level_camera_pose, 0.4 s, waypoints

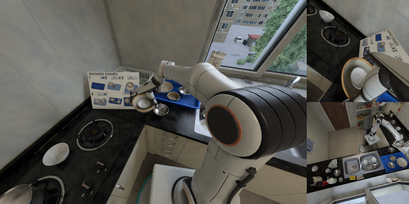R -46 523 496, 8 100 -3, -95 9 31, 136, tips 21 -4 177, 30 178 154, 6 177 156, -18 175 155, -41 169 129. Base. Camera 1480, 0 71 71, 100 0 0
R489631374508600497405509531136t500500500i500500500m500500500r500500500l500500500 B500500500

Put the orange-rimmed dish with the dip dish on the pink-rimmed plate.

R511629388508600496414509551136t500528504i499488506m500493503r500496502l500501498
